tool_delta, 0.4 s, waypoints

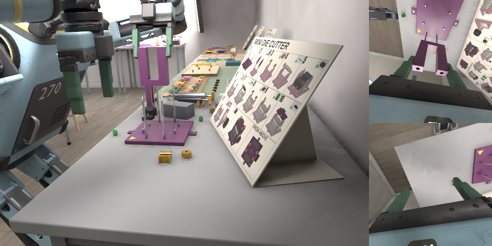R -176 125 523, 0 100 0, 17 0 98, 110. L -87 67 760, -5 94 -33, 98 -1 -17, 76. Base. Camera 311, -1 33 94, 100 4 0

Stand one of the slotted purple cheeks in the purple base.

R500500501 L480496524500499500488 B500500500
